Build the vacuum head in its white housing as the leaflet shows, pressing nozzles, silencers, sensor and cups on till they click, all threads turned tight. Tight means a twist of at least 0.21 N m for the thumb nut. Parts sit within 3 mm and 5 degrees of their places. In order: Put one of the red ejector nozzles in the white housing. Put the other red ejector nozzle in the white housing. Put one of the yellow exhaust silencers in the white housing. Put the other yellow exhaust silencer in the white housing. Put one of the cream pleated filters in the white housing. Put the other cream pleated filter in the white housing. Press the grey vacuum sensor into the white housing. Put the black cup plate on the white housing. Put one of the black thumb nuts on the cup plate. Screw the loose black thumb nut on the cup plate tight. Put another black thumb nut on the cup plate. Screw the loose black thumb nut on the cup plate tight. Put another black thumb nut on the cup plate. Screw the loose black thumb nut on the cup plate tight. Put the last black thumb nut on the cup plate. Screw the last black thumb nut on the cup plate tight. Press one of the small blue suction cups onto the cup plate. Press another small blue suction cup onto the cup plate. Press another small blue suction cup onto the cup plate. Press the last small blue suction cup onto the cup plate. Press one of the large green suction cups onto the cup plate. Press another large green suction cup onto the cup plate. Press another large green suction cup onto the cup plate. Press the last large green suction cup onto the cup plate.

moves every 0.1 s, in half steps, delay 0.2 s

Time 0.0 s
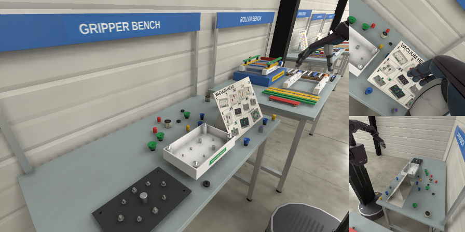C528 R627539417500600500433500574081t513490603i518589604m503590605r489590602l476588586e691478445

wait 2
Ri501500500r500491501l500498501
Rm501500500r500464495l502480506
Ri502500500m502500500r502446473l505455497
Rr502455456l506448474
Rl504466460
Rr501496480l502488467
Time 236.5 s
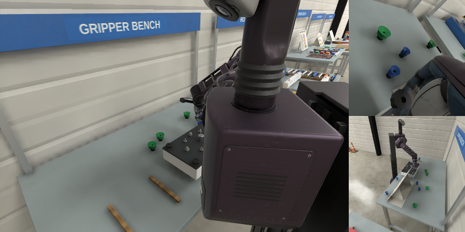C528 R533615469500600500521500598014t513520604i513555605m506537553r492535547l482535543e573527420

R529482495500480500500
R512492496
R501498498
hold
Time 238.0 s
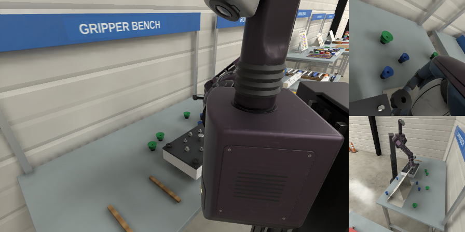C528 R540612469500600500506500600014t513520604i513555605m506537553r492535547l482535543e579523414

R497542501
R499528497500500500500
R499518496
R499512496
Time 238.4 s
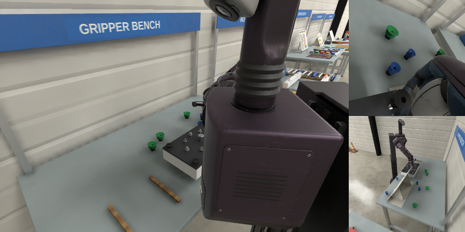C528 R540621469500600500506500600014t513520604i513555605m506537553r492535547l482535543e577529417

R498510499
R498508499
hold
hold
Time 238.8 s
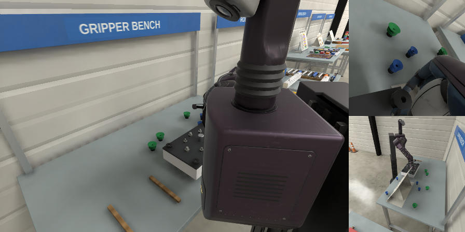C528 R540624469500600500506500600014t513520604i513556605m506537553r492535547l482535543e577531418

hold
Rt501506499i501494499
Rt500499500i500499500
Rt500498500i500502500
Rt500496500i500504500
Rt500494500i500508500m500500502r500500501l500500501
Rm500500505l501498502
R499498497t500498500i500504499r500499505l500498504
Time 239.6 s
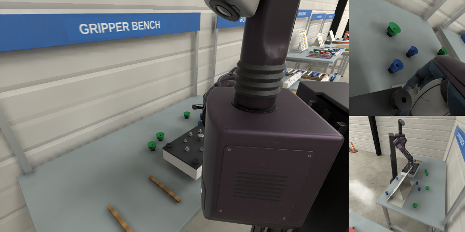C528 R540624469500600500506500600018t512517604i513559606m506537553r492535547l482535543e577531418

Rm500500505r500499504l500499503
R497500490m500499504l500500502
R497502478m500499504r500500502l500501503
R505502468
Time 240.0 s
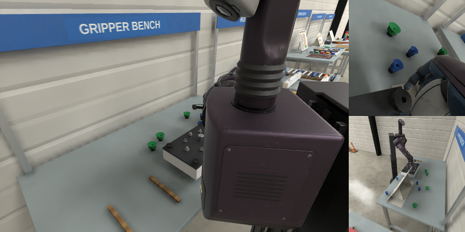C528 R540624469500600500506500600024t512514604i513564605m506537559r492534552l482533546e577531418

R520500465r500500502
R524500462i500495500r500500502l500500501e526500479
R514500458i500490500
R493500466i501488500r500500502
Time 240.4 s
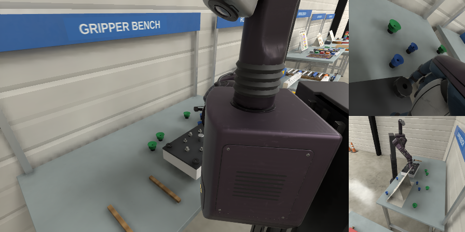C528 R542625464500600501506499600028t512514604i512573605m506536562r492534554l482534549e579531416

R470500481i501489500
R459502503l501499501
R453502520
R464502532i501503501
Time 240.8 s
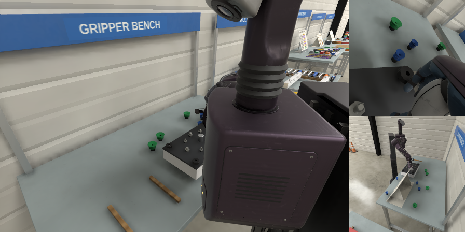C528 R541625458500600501507499600021t512514604i512559605m506536562r492534556l481534549e582531415

R483502537i500507501
R507502528i500509501
R527500513i499510501
R539498496i499510501
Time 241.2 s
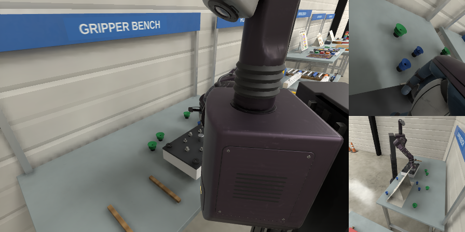C528 R535625464500600500506500600020t512515604i514557605m506536562r492534556l482533550e577532419

R547498480i498507501
R539500467i498499500e529498478
R520500460i498492500e523502482
R495500466i499488500e508504494
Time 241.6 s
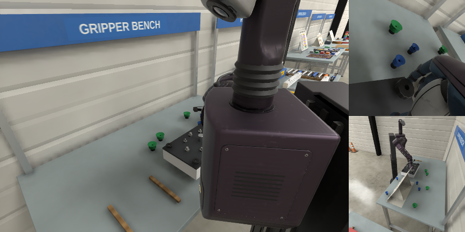C528 R542625464500600500506500600029t512515604i513576606m506536562r492534556l482533550e579531417

R471500480i500488499e494506506
R458500500i501491499
R453502520
R464502532
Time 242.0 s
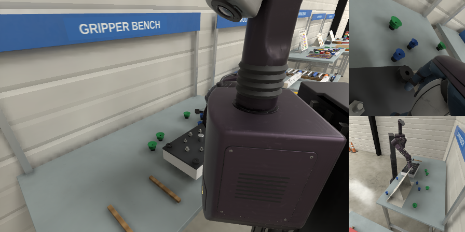C528 R541625458500600501507499600022t512514604i512562605m506536562r492534556l482533550e582532414

R481504538i500507501
R505502529i500509501
R526500515i500511501
R539498496i499509501
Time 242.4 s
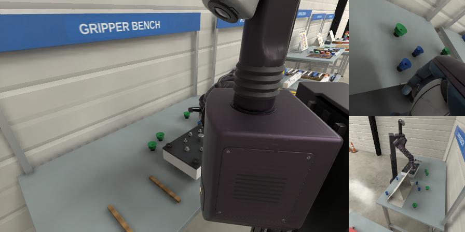C528 R535625465500600500506500600020t512515604i514558604m506536562r492534556l482533550e577533419

R547498480i498507501
R539500467i498499500
R520500460i498492500
R495500466i499489500
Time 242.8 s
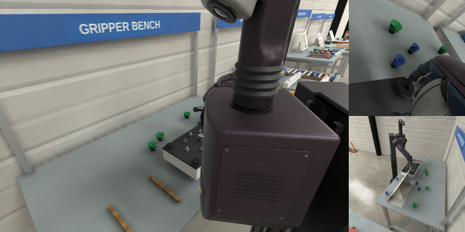C528 R542625464500600500506500600029t512515604i513575605m506536562r492534556l482533550e579532416

R470500481i500489500e498510506
R458500500i501493500
R454500518i501496500
R462502531
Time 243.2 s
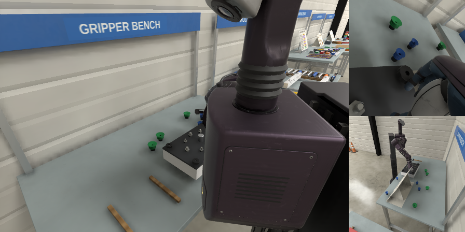C528 R541625458500600500507499600022t512514604i512562605m506536562r492534556l482533550e582532415

R481504538i500506501
R507502530i500509501
R526500515i500508501
R538498494i500506500
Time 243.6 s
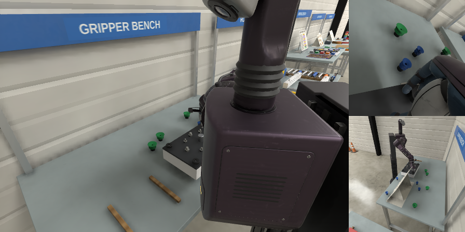C528 R535626465500600500506500600021t512515604i513560605m506536562r492534556l482533550e577533419

R546498478i499505500
R537498466i498497500
R518498460i498491500
R493500466i499488500
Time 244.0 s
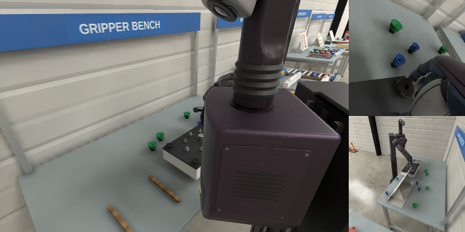C528 R543626463500600500506500600029t512514604i513575605m506536562r492534556l482533550e581532415

R470500481i501488499e493510508
R458502500i501492499e483514518
R453502520e475514523
R464502532i501502501
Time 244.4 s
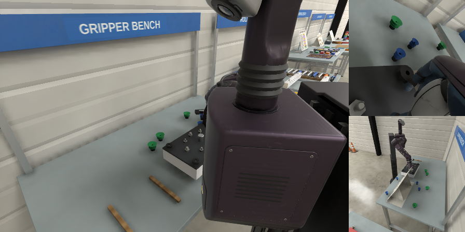C528 R541625458500600500507500600022t512514604i512561605m506536562r492534556l482533550e582532415

R481502538i500507502
R505502529i500510502
R527500513i499509501
R530498500i499507500
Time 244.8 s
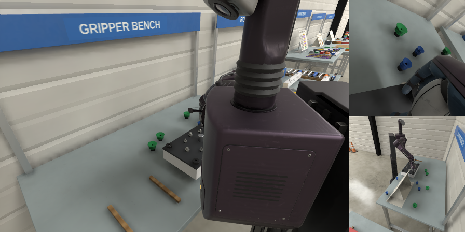C528 R535626464500600500506500600020t512515604i513558605m506536562r492534556l482533550e577534419

R522498497i498505500
hold
Ri498496500
Ri499494500
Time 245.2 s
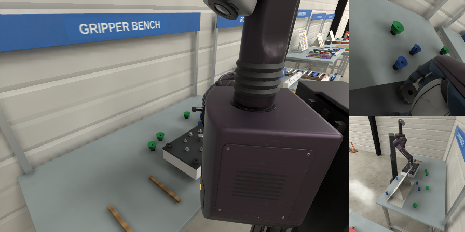C528 R539626466500600500506500600026t512514604i513571606m506536562r492534556l482533550e578533418

Ri499492499
Ri499491499
Ri499490499
Ri500490499
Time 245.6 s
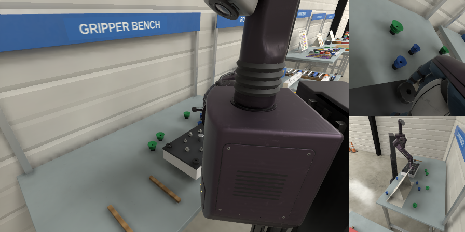C528 R539626466500600500506500600026t512514604i512570605m506536562r492534556l482533550e579533418

R503498492i501489499
R507498492i501488499
R510498491i501487499
R510498489i501486499
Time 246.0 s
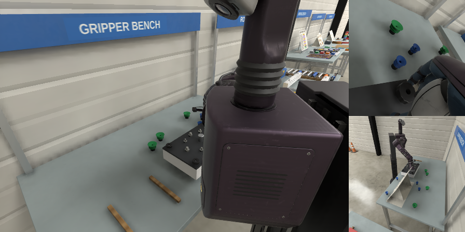C528 R540626466500600500506500600026t512514604i512569605m506536562r492534556l482533550e579533417

R509498486
R505498485i502486499
R503498484i502486498
R501498485
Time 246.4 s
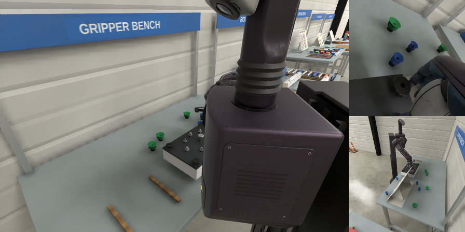C528 R543626465500600500506500600024t512514604i511566605m506536562r492534556l482533550e580532416

R497500484i502490498
R492500485i502494499
R493498485i502497500
R490498486i501500500
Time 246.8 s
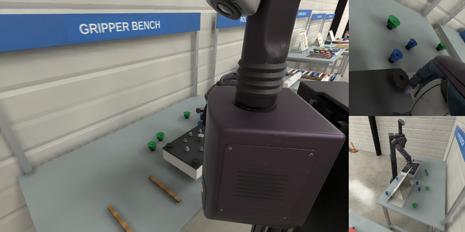C528 R544626462500600500506500600020t512514604i512557604m506536562r492534556l482533550e582532415

R487500487i501501501
R487500489i501503501
R484500492i501504501
R483500494i500505501
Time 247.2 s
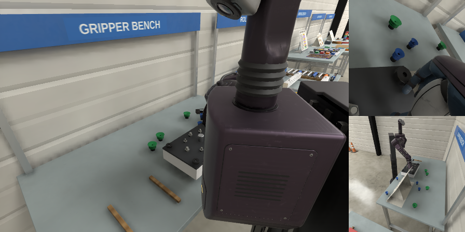C528 R543626460500600500506500600020t512515604i513557605m506536562r492534556l482533550e582532415

R482500496i500506501
R482502498i500507501
R481502500i500508500
R480502502i500509500
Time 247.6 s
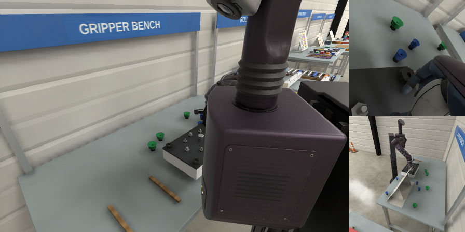C528 R541626459500600500507500600020t512515604i513558605m506536562r492534556l482533550e581533415

R482502504i500510500
R485502507i500512501
R489502509i500512501
R490500511i500513501
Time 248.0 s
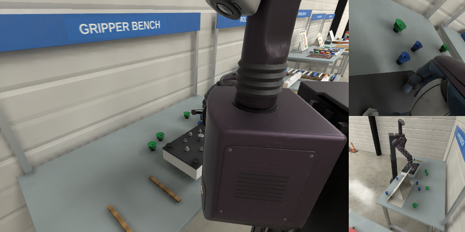C528 R538626459500600500506500600021t512515604i513559605m506536562r492534556l482533550e580533417

R492500512
R494500513i499512500
R498500512e497504503
R501500511e500506500
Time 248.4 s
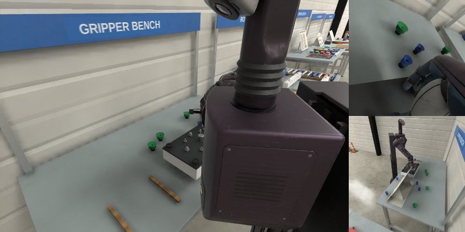C528 R535626461500600500506500600024t512515604i514566606m506536562r492534556l482533550e578534418

R502498511i498503499
R505498510i498501499
R509498511i497500500
R510498508i497500500
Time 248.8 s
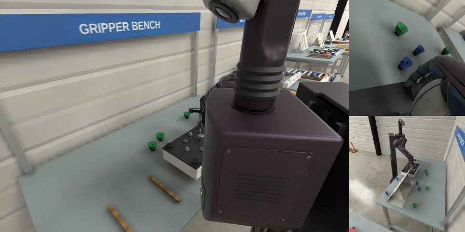C528 R535626463500600500506500600026t512514604i514569605m506536562r492534556l482533550e578534418

R513498506i498499500
R514498503i498498500
R516498501i498497500
R519498500i498495500
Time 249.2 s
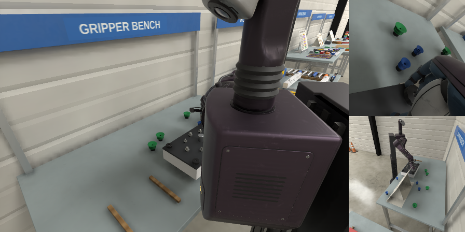C528 R537626465500600500505500600026t512514604i513569605m506536562r492534556l482533550e578534418

R520498498i498494500
R520498496i498493499
R522500493i498492499
R503498497500500500500i498490499
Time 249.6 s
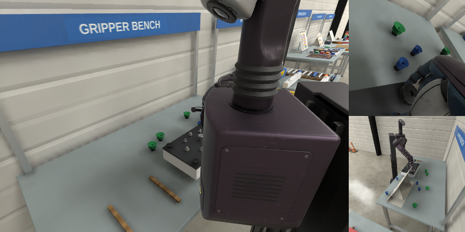C528 R538626466499600500505500600026t512514604i513570606m506536562r492534556l482533550e579533417

R499498497500502500500i498488499
Ri498488499
Ri499488499
Ri499487498
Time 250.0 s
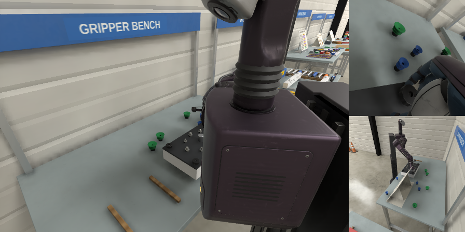C528 R538626466499600500504500600026t512514604i512569606m506536562r492534556l482533550e579533417

hold
Ri500486498
R506498500499496497500i500486498
R508496509499486496500i500485498
R511494512499478496500
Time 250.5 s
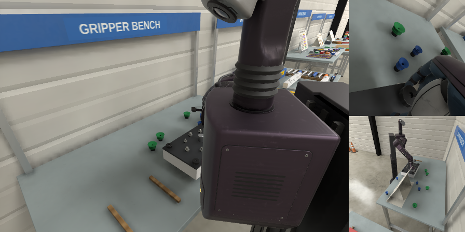C528 R538626466499600500505500600025t512514604i512567605m506536562r492534556l482533550e579533417

R516496508501474498500i501489498
R516496501500480500500
Ri500494499
Ri500496499
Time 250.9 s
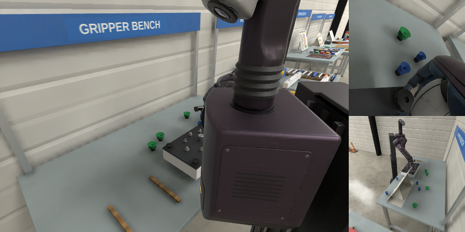C528 R540626469501600500489500599021t512514604i512559605m506536562r492534556l482533550e579531417

Ri500497500
Ri500498500
Rt500505500i500499500
R497498497i500501500
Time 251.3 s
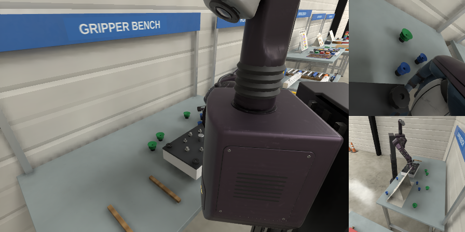C528 R541625469501600500487501599021t512515604i512559605m506536562r492534556l482533550e579531417

R494500498500502500500t500505500
R492500497t500504500i500501500
R492500499501504498500t500504500
Rt500504500
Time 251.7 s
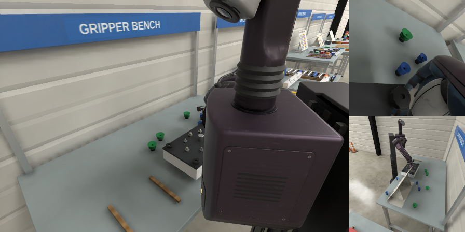C528 R540626469501600500487501599016t512520604i512561605m506536562r492534556l482533550e578531417

R496498499500502500500t501500500i501499500
R496498499500502500500t502509498i502491499m500500499r500500498l500500499
Rt502512497i502487498m500500497l500500498
R496500499502502501500r500500497l501500498
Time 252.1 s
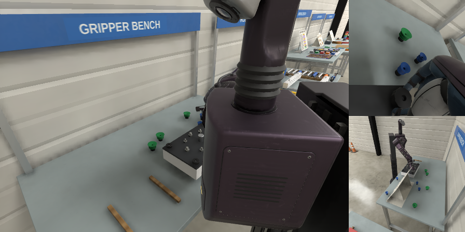C528 R540625469501600500489501599016t512520605i512561605m506536562r492534556l482533550e578531417

R497500497502506501500t501515496i501487497m500500497l501500498
R497498497500514500500t502518495i502485496m500500497r500500498l501500498
R496498499500522500500t502519495i502483495r500500498l500500498
R496500499500524500500t504520494i503481494m500500497r500500498l500500498
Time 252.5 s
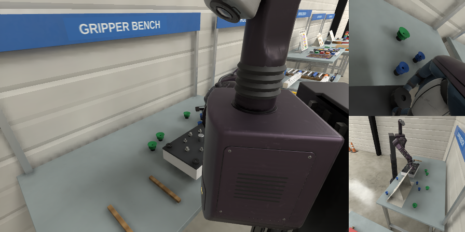C528 R540626469501600500493500600013t512522604i513559605m506536559r492534553l483533548e578532417

R498500499500526500500t504522493i503480493r500500498l500500498
R498498499500526500500t504519494i502483495m500500497r500500498
R498498499501526498500t504513497i501489497r500500498l500500498
R499498497501526498500t506513497r500500498l500501498
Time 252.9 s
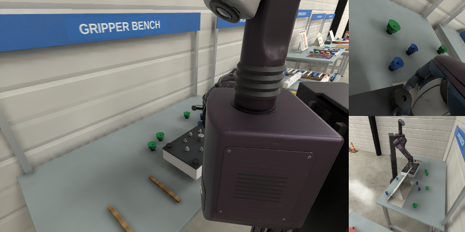C528 R540626469500600500513500599012t510522604i513558605m506536555r492534550l482533545e576533419

R499498497500528500500t507516495i501486496m500501499r500501498e494510506
R498500499500526500500t508519494i502483495
R498500499500526500500t507522493i502481494m500501499l500501499
R499498497500526500500t508524491i503479492r499501499
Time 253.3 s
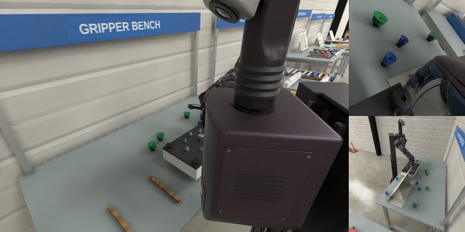C528 R540625469500600500529500596012t510523604i513558605m506537554r492534548l482534543e575534420

R499498497500526500500t509527490i503476491
R499500497501520498500t510528489i503475490
R499498497501514498500r500501499
R499498497500510500500t511528489
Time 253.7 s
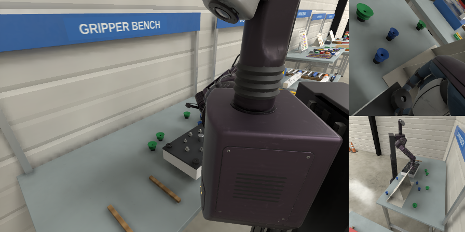C528 R540626469500600500545500589011t508523604i514557605m506538553r491535547l482535543e573536422

R496500501500508500500t511527489i498475489
R496500501500508500500
R496500501500510500500t512528488
R499498497500516500500t514528488i503476490
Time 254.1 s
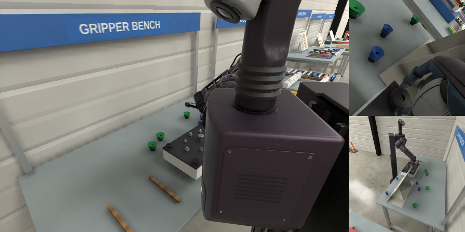C528 R540626469501600500552500585011t508523604i514557605m506538553r491536547l482535542e571536423

R499498497500522500500i504477491
R499498497500520500500
R499498497500514500500
R498500499500510500500
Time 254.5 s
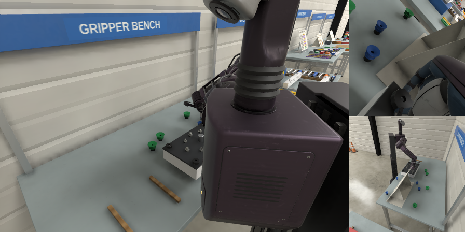C528 R540625469500600499561500579012t509523604i514557605m506538553r491536547l482535542e570537424

R496500499500510500500
R496498499500510500500
R498500499500510500500t515528488i501475490
R498500499501510498500
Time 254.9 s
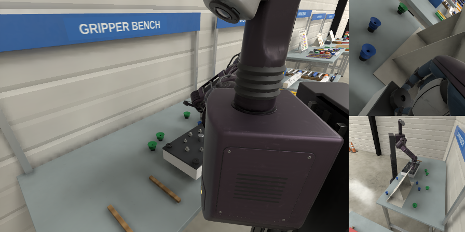C528 R540625469500600499566500575011t509524604i516557605m506538553r491536547l482535542e569538424

R496498499501510498500
R495500502500510500500t515528488i497474488e487498506
R492500504500510500500e487496506
R495500502500508500500e487498506
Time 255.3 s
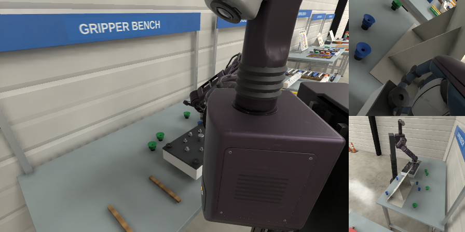C528 R541625468501600499571500570011t511524604i522556605m506538553r491536547l482535542e568538425

R498500499500510500500t515529487i501476490e488494504
R499498497500498500500i503478492e500502500
hold
Rt514529487i500475490
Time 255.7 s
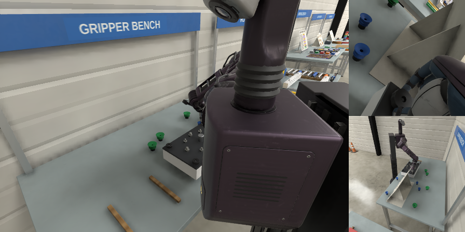C528 R540626469501600499574500567012t511522604i516556605m506538553r491536547l482535542e566537426

hold
hold
R498498499502502501500t510520494i500482494
R498496499504502501500t502505499i499496499
Rt500498500i500501500
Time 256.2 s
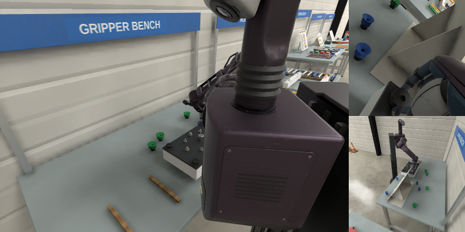C528 R540625468501600499572500569012t513522604i516557605m506538553r491536547l482535542e567537425

R496494499t501497499i501504500
R496488499500494500500t502492499i501507500m500500501r500500501l500500501e498486499
R498478499500486500500t502490500i499510500m500499505r500500503e504478495
R498466499500478500500t500493500i497506500m500498506r500499503l500499503e515474488
